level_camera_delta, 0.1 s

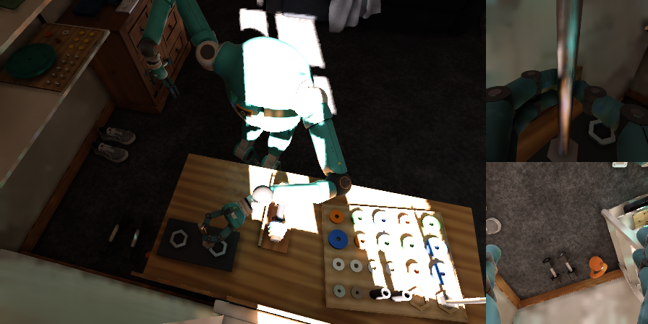R -421 991 952, -1 100 1, 83 1 -56, 126, tips 0 -75 146, 12 74 147, -12 74 147. L -166 928 231, -85 18 -50, -51 -1 86, 8, tips 0 12 145, 12 -13 146, -12 -14 146. Base. Camera 1181, -4 88 48, 100 4 0

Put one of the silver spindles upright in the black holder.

R500500500500500500500t500500500i500500500m500500500 L452524503500505500492t500479489i500515494m500518492
